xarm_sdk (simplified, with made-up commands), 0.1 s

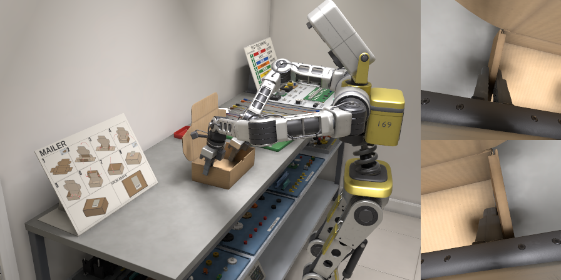R 505 -56 870, 38 -12 -92, -19 -98 5, 0. L 546 164 907, 27 -6 -96, -20 -98 1, 9. Base. Camera 69 1688 1699, 27 -88 -38, -96 -29 0
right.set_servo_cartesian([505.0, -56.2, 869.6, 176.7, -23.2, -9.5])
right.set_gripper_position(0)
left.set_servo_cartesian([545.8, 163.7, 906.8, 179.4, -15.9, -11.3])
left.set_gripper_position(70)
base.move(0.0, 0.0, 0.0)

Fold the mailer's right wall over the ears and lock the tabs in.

right.set_servo_cartesian([503.4, -62.0, 847.8, 176.9, -25.1, -9.8])
right.set_gripper_position(1)
left.set_servo_cartesian([547.0, 175.9, 898.9, 180.0, -15.3, -11.3])
left.set_gripper_position(0)
base.move(-0.1, -0.1, 0.0)
